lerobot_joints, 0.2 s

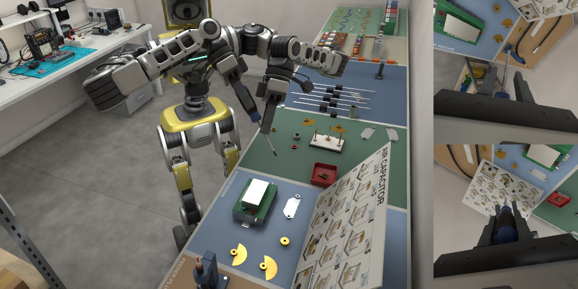R joints 101 19 -73 117 -113 94 20, 423 24 373, 63 23 -74, -77 32 -55, 33. L joints 78 37 -59 112 -103 81 133, 472 48 318, 38 -46 -80, 77 -32 55, 33. Torso joints 445. Base. Camera 1045 -276 772, -76 25 -60, 37 93 -7
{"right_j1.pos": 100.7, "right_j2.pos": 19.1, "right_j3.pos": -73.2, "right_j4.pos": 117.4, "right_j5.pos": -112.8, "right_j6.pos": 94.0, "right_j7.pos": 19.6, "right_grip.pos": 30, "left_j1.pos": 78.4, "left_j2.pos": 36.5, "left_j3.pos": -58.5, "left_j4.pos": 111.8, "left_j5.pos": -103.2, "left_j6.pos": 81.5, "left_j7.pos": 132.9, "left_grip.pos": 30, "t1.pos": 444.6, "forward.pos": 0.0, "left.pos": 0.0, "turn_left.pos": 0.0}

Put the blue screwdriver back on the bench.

{"right_j1.pos": 100.7, "right_j2.pos": 19.1, "right_j3.pos": -73.2, "right_j4.pos": 117.5, "right_j5.pos": -112.8, "right_j6.pos": 94.0, "right_j7.pos": 19.6, "right_grip.pos": 22, "left_j1.pos": 78.0, "left_j2.pos": 36.1, "left_j3.pos": -58.9, "left_j4.pos": 111.6, "left_j5.pos": -103.9, "left_j6.pos": 81.0, "left_j7.pos": 132.9, "left_grip.pos": 30, "t1.pos": 444.6, "forward.pos": 0.0, "left.pos": 0.0, "turn_left.pos": 0.0}
